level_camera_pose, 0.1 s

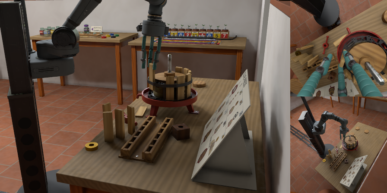R 13 315 1365, -13 99 -7, 5 7 100, 42. Base. Camera 556, -1 32 95, 100 2 0
R503579591487599493505507600042 B500500500

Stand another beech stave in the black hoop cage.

R503586591488599494505507600031
